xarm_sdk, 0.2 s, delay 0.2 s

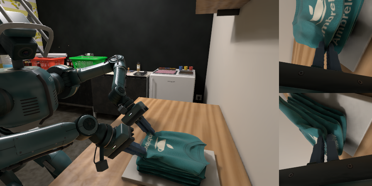R 573 -68 878, 65 48 -58, -66 0 -75, 7. L 577 66 877, 75 -17 -64, -65 -1 -76, 7. Base. Camera 696 -522 1223, -26 92 -29, 96 27 0
right.set_servo_cartesian([572.9, -67.6, 878.3, -128.0, 18.6, -67.5])
right.set_gripper_position(54)
left.set_servo_cartesian([576.5, 66.3, 877.1, -130.0, -7.0, -97.1])
left.set_gripper_position(55)
base.move(0.0, 0.0, 0.0)

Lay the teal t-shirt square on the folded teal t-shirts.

right.set_servo_cartesian([575.0, -67.1, 881.5, -128.0, 18.2, -67.5])
right.set_gripper_position(108)
left.set_servo_cartesian([579.1, 66.4, 880.2, -130.2, -7.1, -97.3])
left.set_gripper_position(353)
base.move(0.1, 0.0, 0.0)
